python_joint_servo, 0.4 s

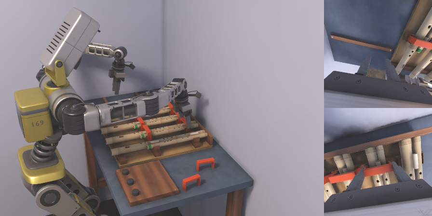R joints 89 3 -97 42 -93 77 46, 621 -56 78, 18 -2 -98, -10 -99 0, 74. L joints 113 61 -113 103 -74 94 34, 399 307 147, -17 2 -98, -10 -100 0, 40. Torso joints 362. Base. Camera -226 -1457 988, 41 79 -45, 89 -46 0
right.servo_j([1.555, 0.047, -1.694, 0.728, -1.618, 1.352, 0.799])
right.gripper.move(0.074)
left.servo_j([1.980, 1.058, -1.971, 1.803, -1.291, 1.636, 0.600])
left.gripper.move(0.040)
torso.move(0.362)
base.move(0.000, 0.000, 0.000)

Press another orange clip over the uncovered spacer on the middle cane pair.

right.gripper.move(0.084)
